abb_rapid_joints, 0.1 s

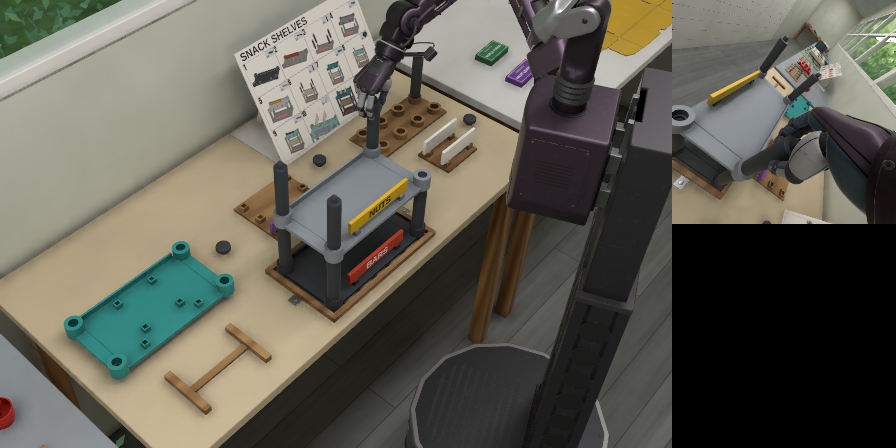R joints -45 133 45 118 -53 33 155, 437 -92 284, 3 2 -100, 36 93 3, 20, tips 12 23 104, 21 55 105, 5 55 104, -8 36 47, -19 35 43. Torso joints 686. Base. Camera 28 1295 1405, 23 -66 -71, -94 -34 1
MoveAbsJ [-45.5,132.9,44.6,117.5,-52.8,32.6,155.5], vmax, fine, tool0;
g_MoveTo 19.8;
Set_thumb [12.1,22.7,103.8];
Set_index [20.8,55.0,104.8];
Set_middle [5.1,55.2,104.3];
Set_ring [-8.3,35.8,46.9];
Set_little [-18.6,35.3,43.1];
Set_torso [686.1];
Set_base [0.0,0.0,0.0];

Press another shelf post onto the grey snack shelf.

MoveAbsJ [-45.7,132.9,44.6,117.4,-52.5,33.1,155.0], vmax, fine, tool0;
g_MoveTo 5.4;
Set_thumb [15.2,50.7,92.8];
Set_index [18.5,41.8,100.7];
Set_middle [4.4,42.2,98.3];
Set_ring [-8.3,35.9,46.6];
Set_little [-18.3,35.3,43.2];
Set_torso [685.2];
